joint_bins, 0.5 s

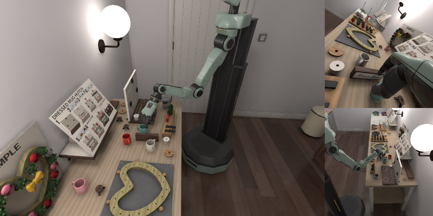R joints 17 25 89 21 -73 -27, 742 -110 98, 16 2 -99, 97 19 16, 21, tips 20 28 148, 20 84 150, 8 52 89, -13 48 80. Torso joints 618. Base. Camera 1325 604 896, -58 -58 -58, -71 71 -1

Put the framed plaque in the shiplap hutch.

130 165 54 177 125 45 46 128 128 128 128 128 128 128 128 128 128 128 128 128 128 128 128
